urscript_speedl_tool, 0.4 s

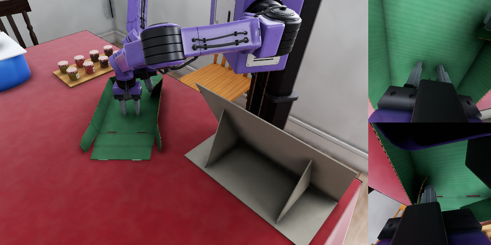R -138 608 917, 16 98 10, -99 17 -1, 0. L -204 635 795, 0 100 0, 100 0 2, 40. Base. Camera 649, 0 66 75, 100 0 0

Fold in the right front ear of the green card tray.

speedl(in_tool([0.010, -0.020, 0.001, 0.00, 0.00, 0.00]), a=5) # right
rq_move(255) # right
speedl(in_tool([0.000, 0.000, 0.000, 0.00, 0.00, 0.00]), a=5) # left
rq_move(146) # left
set_base([0.000, 0.000, 0.000])
